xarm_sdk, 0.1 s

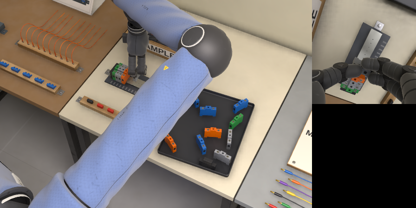R 729 142 916, -2 -2 -100, -77 -63 3, 4, tips 0 -15 159, 15 4 158, -15 18 162. Base. Camera 27 -706 2181, 40 44 -80, 72 -69 -2
arm.set_servo_cartesian([728.6, 141.8, 916.2, 178.2, -0.2, -50.6])
arm.set_gripper_position(21)
arm.move_thumb(0.0, -14.9, 159.0)
arm.move_index(15.2, 4.4, 157.7)
arm.move_middle(-15.2, 18.4, 161.5)
base.move(0.0, 0.0, 0.0)

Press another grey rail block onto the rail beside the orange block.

arm.set_servo_cartesian([720.3, 169.5, 891.0, 178.4, 0.3, -49.6])
arm.set_gripper_position(0)
arm.move_thumb(0.0, -8.5, 155.4)
arm.move_index(15.2, 3.8, 157.7)
arm.move_middle(-15.2, 9.5, 157.6)
